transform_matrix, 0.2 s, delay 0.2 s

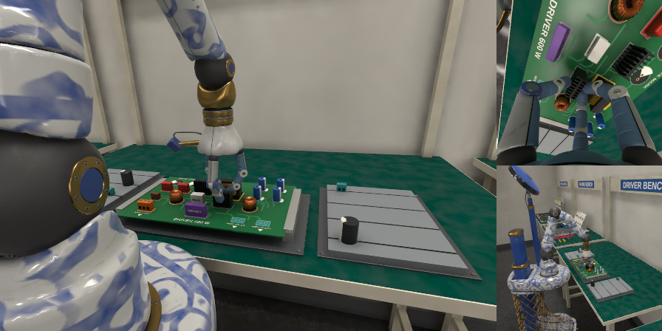R 383 90 61, 0 0 -100, 93 36 0, 15, tips 0 -22 145, 7 10 143, -7 10 144. Base. Camera 10 -267 299, 75 58 -33, 60 -80 -4
matrix: -0.361 0.932 0.000 0.383 0.932 0.361 0.003 0.090 0.003 0.002 -1.000 0.061; gripper: 0.015; thumb: 0.000 -0.022 0.145; index: 0.007 0.010 0.143; middle: -0.007 0.010 0.144
base: 0.000 0.000 0.000

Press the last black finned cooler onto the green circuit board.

matrix: -0.361 0.932 0.000 0.383 0.932 0.361 0.003 0.090 0.003 0.001 -1.000 0.063; gripper: 0.020; thumb: 0.000 -0.024 0.145; index: 0.009 0.011 0.142; middle: -0.010 0.011 0.143
